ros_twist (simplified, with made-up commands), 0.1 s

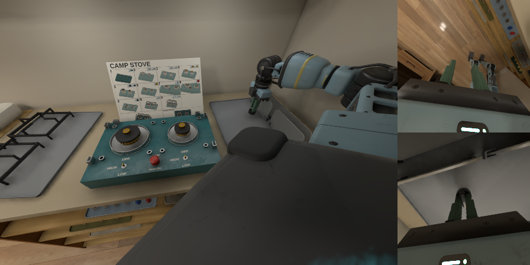R 345 -666 63, 1 1 -100, -79 61 0, 11. L 367 328 221, 0 0 -100, -2 -100 0, 38. Base. Head -46 46. Camera 152 -58 470, 48 -50 -72, -72 -70 0

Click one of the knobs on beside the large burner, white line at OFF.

right_twist: {linear: {x: 0.014, y: 0.184, z: 0.042}, angular: {x: -0.03, y: -0.01, z: 1.38}}
right_gripper: {position: 0.000}
left_twist: {linear: {x: 0.000, y: 0.000, z: 0.000}, angular: {x: 0.00, y: 0.00, z: 0.00}}
left_gripper: {position: 0.038}
cmd_vel: {linear: {x: 0.000, y: 0.000}, angular: {z: 0.00}}
head: {pan: 0.00, tilt: 0.00}
